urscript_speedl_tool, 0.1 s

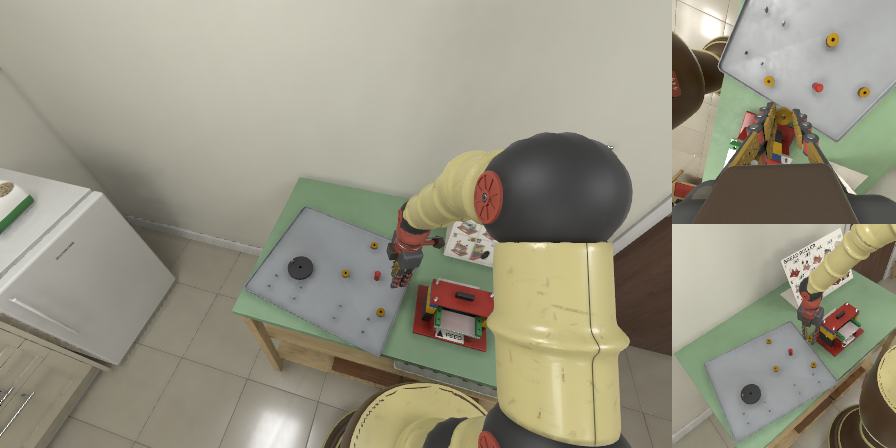R 180 807 434, 0 100 -1, -16 1 99, 25. Base. Camera 974, 0 79 62, 100 0 0

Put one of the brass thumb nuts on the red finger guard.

speedl(in_tool([-0.082, -0.029, -0.039, 0.00, 0.00, -0.72]), a=5)
rq_move(252)
set_base([0.000, 0.000, 0.00])
